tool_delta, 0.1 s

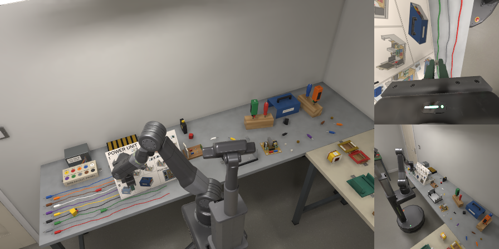R -418 1380 1008, 0 100 0, 38 0 -92, 10. Base. Camera 1470, -5 67 74, 100 8 0

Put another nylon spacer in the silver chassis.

R500500500500500500490 B499439500
